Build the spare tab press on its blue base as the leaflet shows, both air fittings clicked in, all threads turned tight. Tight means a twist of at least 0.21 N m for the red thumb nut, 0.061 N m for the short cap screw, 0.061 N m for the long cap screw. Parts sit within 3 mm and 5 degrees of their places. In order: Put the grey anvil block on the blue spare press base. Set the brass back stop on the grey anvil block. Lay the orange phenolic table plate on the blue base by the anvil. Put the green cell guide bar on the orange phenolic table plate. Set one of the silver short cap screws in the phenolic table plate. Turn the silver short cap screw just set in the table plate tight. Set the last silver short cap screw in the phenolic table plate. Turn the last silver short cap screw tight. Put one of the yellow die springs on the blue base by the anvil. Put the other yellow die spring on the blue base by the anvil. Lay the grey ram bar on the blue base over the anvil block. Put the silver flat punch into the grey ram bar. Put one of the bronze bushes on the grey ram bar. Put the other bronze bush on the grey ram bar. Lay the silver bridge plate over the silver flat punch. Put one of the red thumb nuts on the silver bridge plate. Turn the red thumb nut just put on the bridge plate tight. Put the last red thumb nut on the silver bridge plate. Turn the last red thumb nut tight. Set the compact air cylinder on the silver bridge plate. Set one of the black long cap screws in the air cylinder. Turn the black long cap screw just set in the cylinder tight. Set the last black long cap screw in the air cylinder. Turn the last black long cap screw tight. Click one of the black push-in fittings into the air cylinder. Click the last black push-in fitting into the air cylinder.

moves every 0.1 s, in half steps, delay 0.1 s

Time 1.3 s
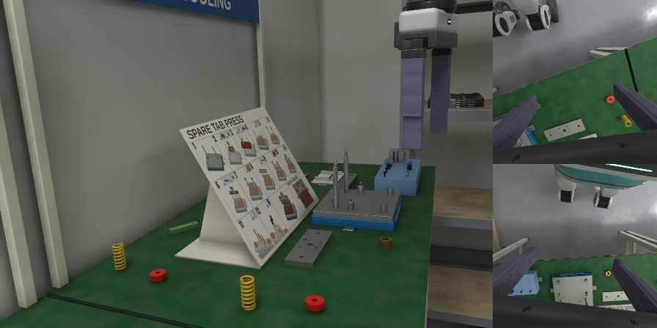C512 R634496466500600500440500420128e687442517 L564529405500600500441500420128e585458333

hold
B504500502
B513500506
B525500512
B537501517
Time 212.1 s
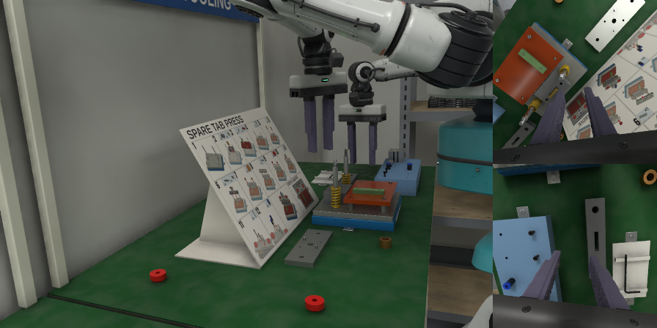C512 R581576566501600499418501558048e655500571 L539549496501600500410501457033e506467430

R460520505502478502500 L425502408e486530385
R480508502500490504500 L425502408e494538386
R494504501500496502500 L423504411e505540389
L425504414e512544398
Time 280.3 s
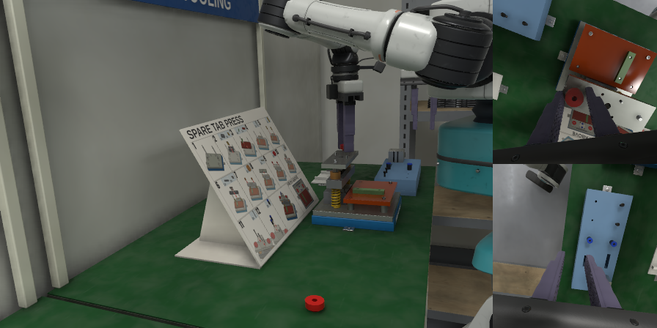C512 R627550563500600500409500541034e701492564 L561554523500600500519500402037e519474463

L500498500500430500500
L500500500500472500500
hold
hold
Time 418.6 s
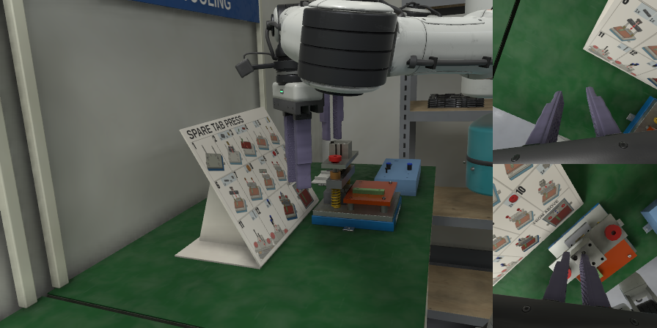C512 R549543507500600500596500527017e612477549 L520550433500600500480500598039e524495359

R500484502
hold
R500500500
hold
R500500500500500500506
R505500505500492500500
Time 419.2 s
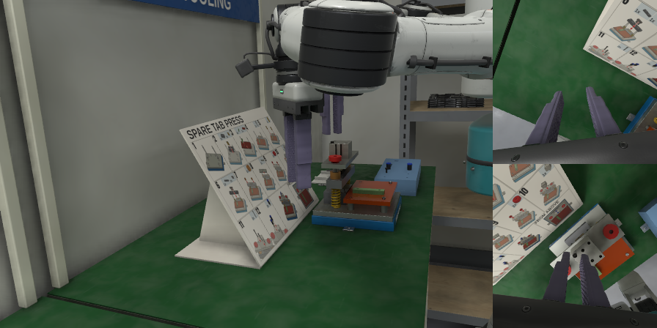C512 R549540507500600500596500527017e612475549 L520550433500600500480500598039e524495359

R512502513500482500500
R525502525500466500500
R537502538500448500500
R544504545500438500500
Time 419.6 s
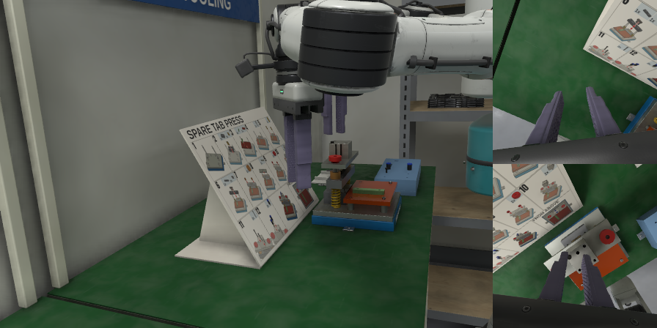C512 R552541510500600500591500541023e615476552 L520550433500600500480500598039e524495359

R548506547500434500500
R548512549500432500500
R548516549500432500500
R548522549500434498500
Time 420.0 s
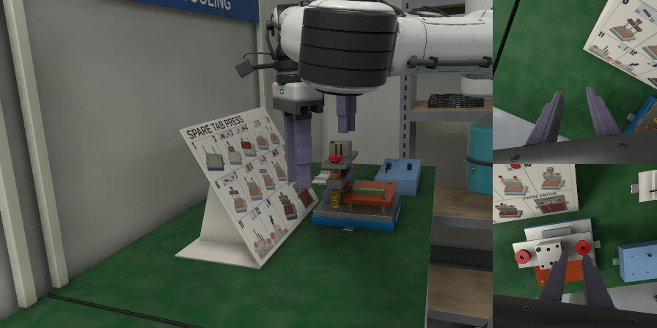C512 R562542520499600500561501579023e626480560 L520550433500600500480500598039e524495358

R548528549502434498500
R548534549502432500500
R548538547500432500500
R548540547500432498500
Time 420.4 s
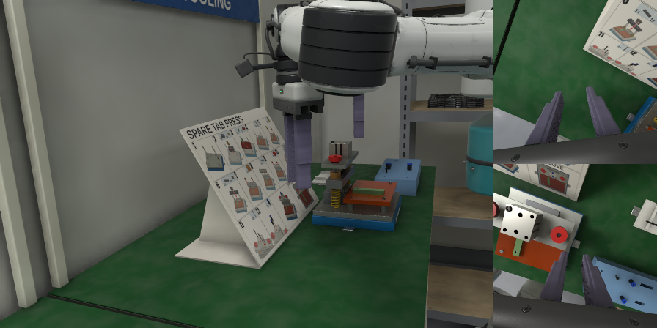C512 R573548531499600500515500599023e639485567 L520550433500600500480500598039e524495358

R546540549500432498500e558522515
R546540549500432500500e564516512
R548542549500432500500
R548542549500432500500
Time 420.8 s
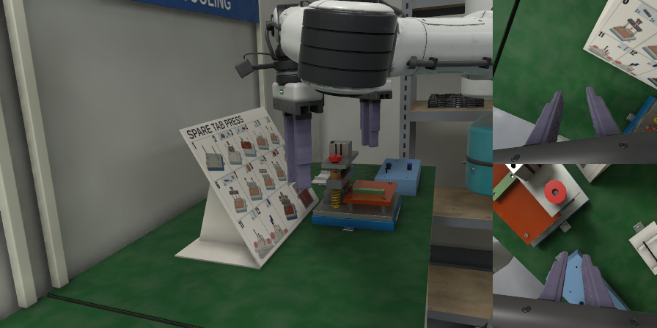C512 R583557542499600500464500593023e653491571 L520550433500600500480500598039e524495358

R548540549500432500500
R546540547500434500500
R543538543502438500500
R534528534502452500500
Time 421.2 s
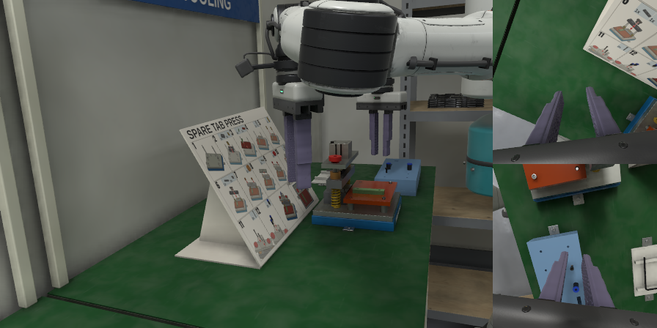C512 R593566552499600499423500564023e666495572 L520550433500600500480500598039e524495359

R523518521500468498500
R510510513500484498500
hold
hold
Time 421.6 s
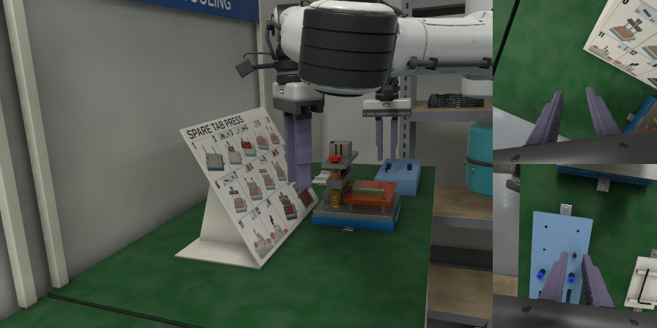C512 R599571558500600499409500541023e672497571 L520550433500600500480500598039e524495359

hold
R502508500
R502516500502500502500
R502524500
R502528500
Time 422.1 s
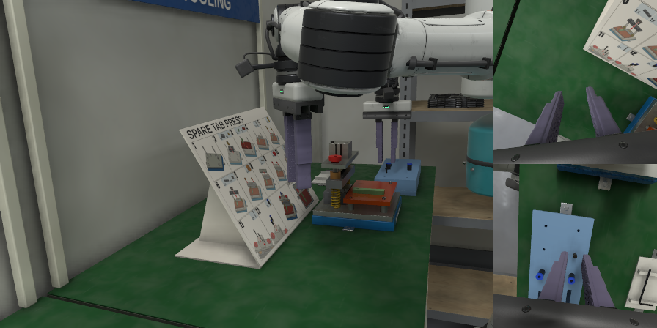C512 R599573558500600500409500541023e673498571 L520550433500600500480500598039e524495359

R500524500
R500516500
R500508500
R500502500
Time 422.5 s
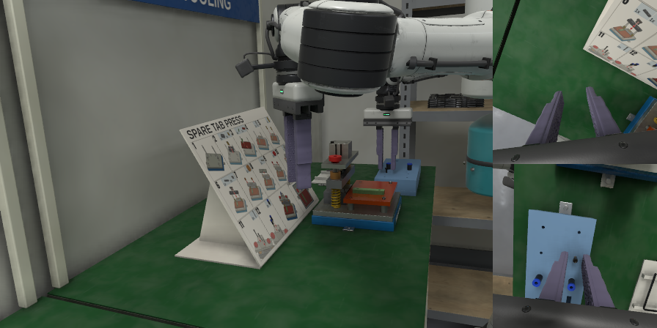C512 R599577558500600500409500541023e672499571 L520550433500600500480500598039e524495359

hold
hold
R500500500500500500476
hold
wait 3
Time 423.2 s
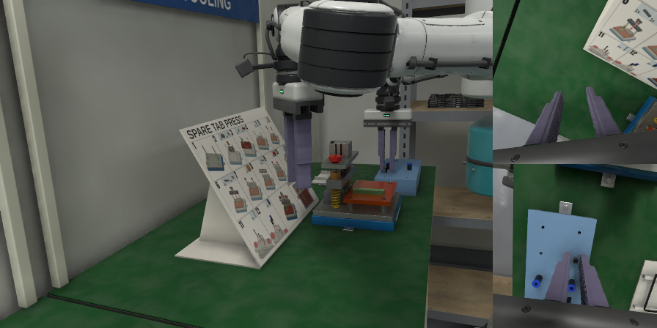C512 R599578558500600500409499541007e672500571 L520550433500600500480500598039e524495359

hold
R500494500
R500484500
R500466500e502482502
R500446500
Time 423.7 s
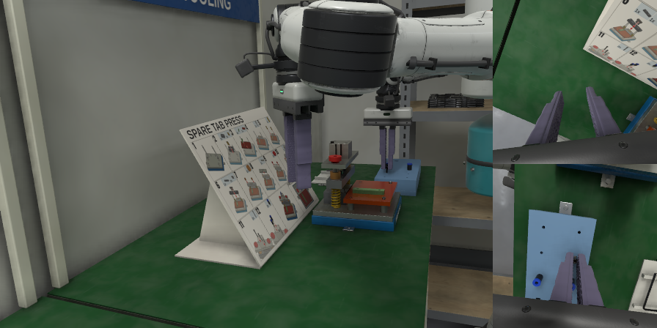C512 R599576558500600500409499541007e673499571 L520550433500600500480500598039e524495359

R495436495500494500500
R486436484500482498500
R474440469500468498500
R460446452500454500500
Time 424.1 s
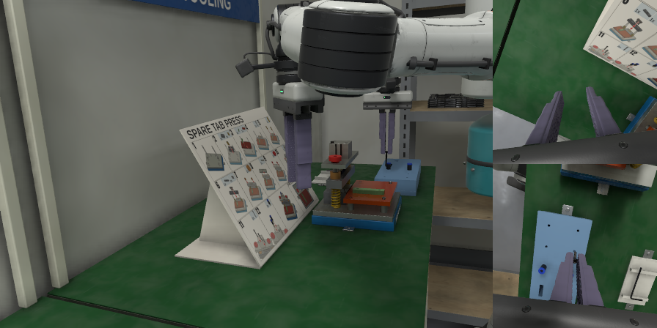C512 R598563556499600500407499536007e672494571 L520550433500600500480500598039e524495359

R451450441500444500500
R446452438500440498500
R446452436500438500500e427470493
R446454436498438500500
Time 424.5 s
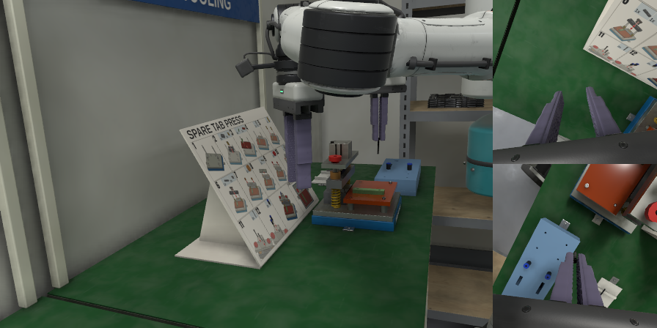C512 R588552544500600501400500497007e657490571 L520550433500600500480500598039e524495359

R446454436498438500500
R446454436500438500500
R446452436500438502500
R446452436500438502500
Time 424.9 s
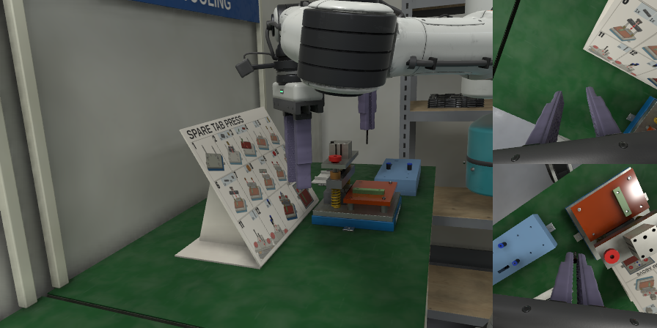C512 R576542530500600500413500451007e640484567 L520550433500600500480500598039e524495359

R448458438498440500500
R451468441500442500500
R458478451500450502500
R470490465500466502500
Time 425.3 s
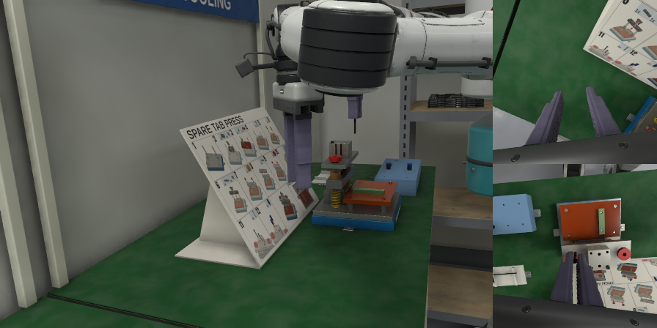C512 R565532516500600500444500417007e624480559 L520550433500600500480500598039e524495359

R484498482498482500500
R493500493
R498500498500498502500
hold
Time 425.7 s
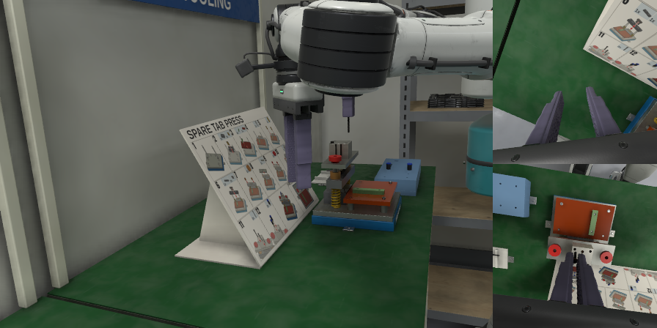C512 R560531511500600499459499409007e619479556 L520550433500600500480500598039e524495359

hold
R500502502502502498500
R502506502506502497500
R502514500
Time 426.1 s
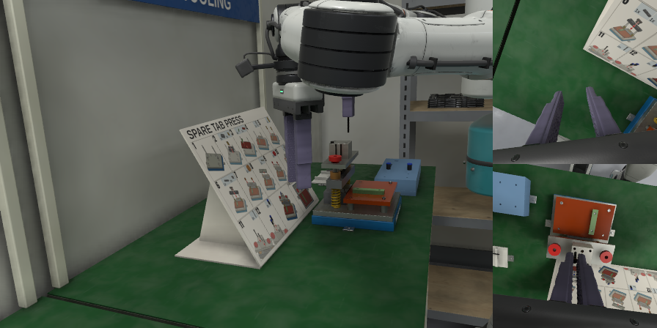C512 R560531511500600500459500409007e619479556 L520550433500600500480500598039e524495359

R500518498502500500500e498500498
R500516500
R500510500
R500506500
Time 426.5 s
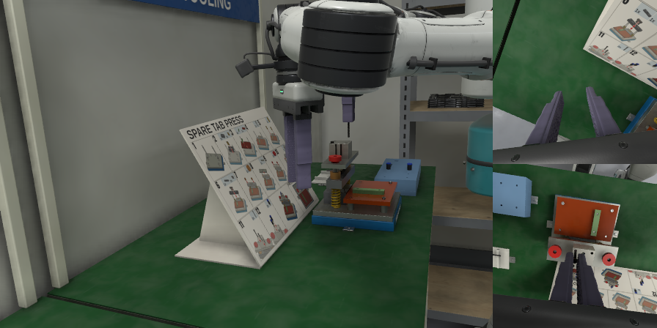C512 R560534511501600503459503409007e618479555 L520550433500600500480500598039e524495359

hold
hold
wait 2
R500504498502500498500
R500506498
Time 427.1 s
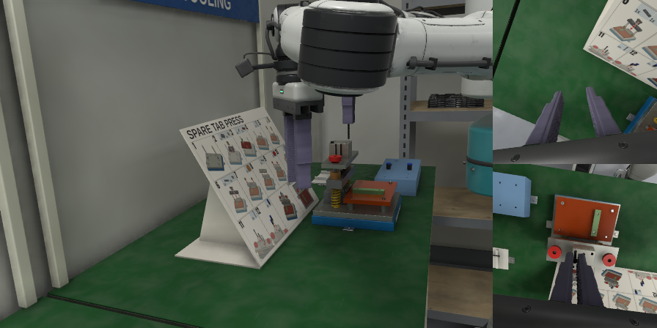C512 R560535511500600503459502409007e619480556 L520550433500600500480500598039e524495359

R500508498
R500508500
R500508500
R500506500
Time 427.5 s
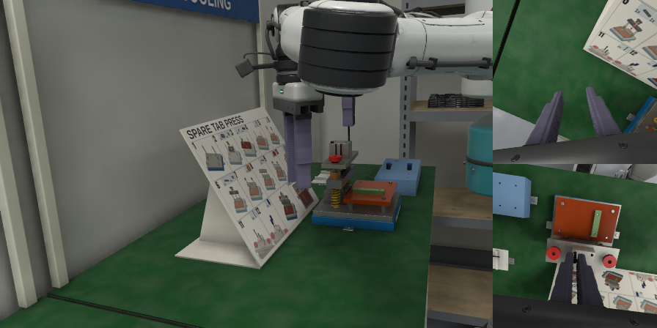C512 R560537511501600503459504409007e618480555 L520550433500600500480500598039e524495359

hold
hold
hold
R500512500
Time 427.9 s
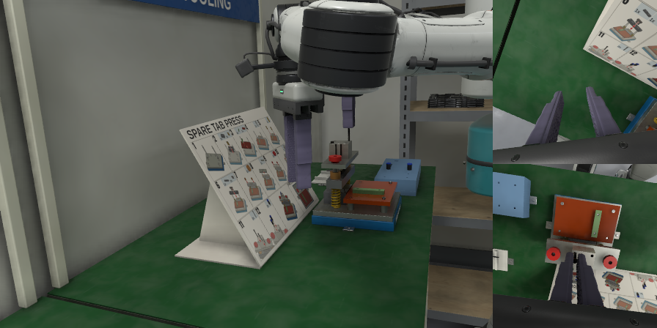C512 R560538511501600503459504409007e618481555 L520550433500600500480500598039e524495359

R500524500
R500532500
R500534500
R498526500
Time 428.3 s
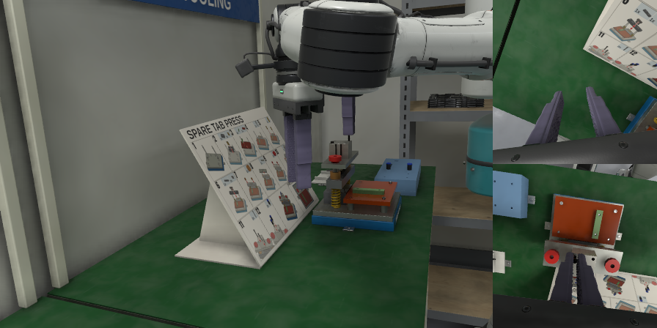C512 R561543511502600503459504409007e618483556 L520550433500600500480500598039e524495359

R500516500
hold
hold
R500504498500544502500
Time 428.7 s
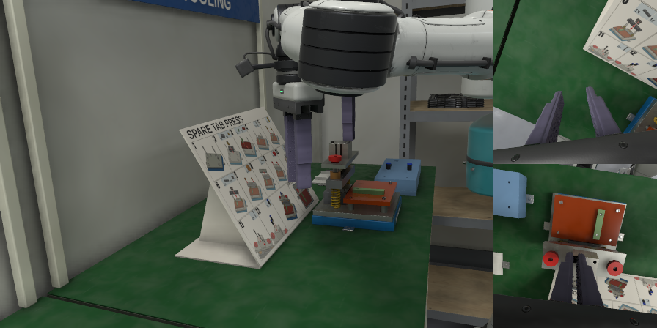C512 R560546511501600503459504409007e618485556 L520550433500600500480500598039e524495359

R500504498500590504500
R500504496500606504500
R500504496498608504500e502490500
R500504496498608504500
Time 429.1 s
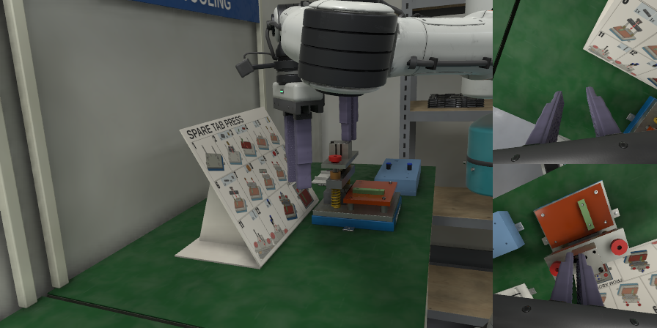C512 R561546512501600504413503451007e618484556 L520550433500600500480500598039e524495359

R498504496498608504500
R498504496498608504500
R498504496498608504500e502488498
R498504496498608504500
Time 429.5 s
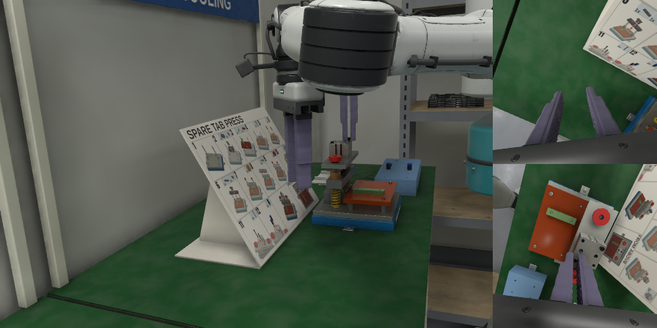C512 R561546512501600503404500529007e619482556 L520550433500600500480500598039e524495359

R498504496498608504500
R498504496498608504500
R498504496500608502500
R498504496500608502500e502482496
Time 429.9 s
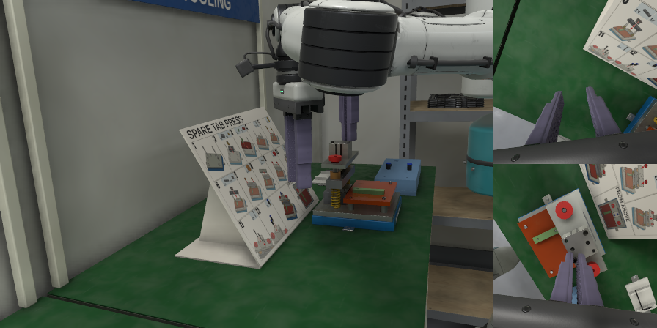C512 R561546511501600502455498589007e619479556 L520550433500600500480500598039e524495359

R498504496498608504500
R498504496498608504500
R498504496500610502500
R498504496500610502500
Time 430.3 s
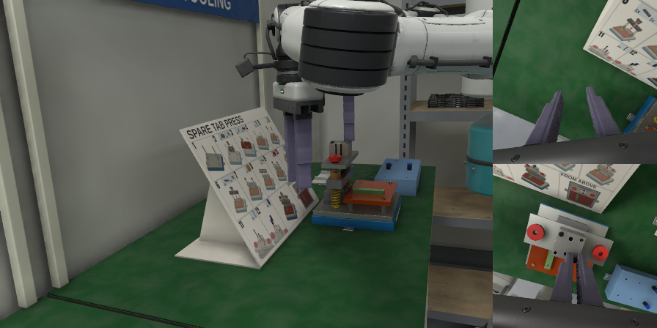C512 R561546511501600502534498594007e620476555 L520550433500600500480500598039e524495359

R498504496498608502500
R498504496498608502500e503482496
R498504496498608502500
R498504496500608502500
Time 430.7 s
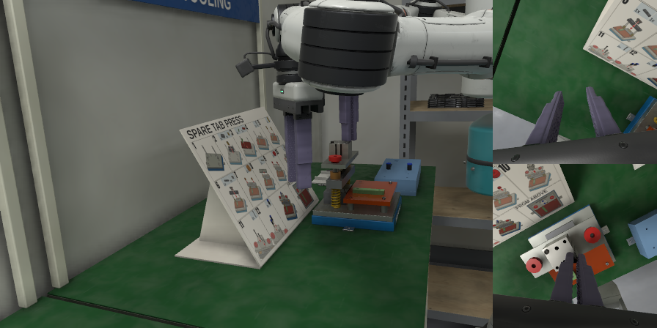C512 R561546511501600501592499540007e621472555 L520550433500600500480500598039e524495359

R498504496498608502500
R498504496498608502500
R498504496498600500500
R498504496498564500500
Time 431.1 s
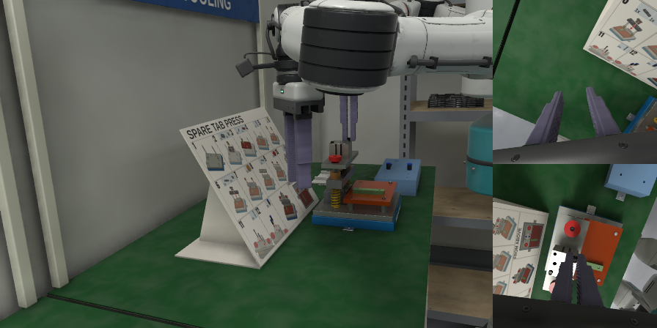C512 R561546511500600501592500462007e621469554 L520550433500600500480500598039e524495359

hold
hold
hold
R500500500500500500500
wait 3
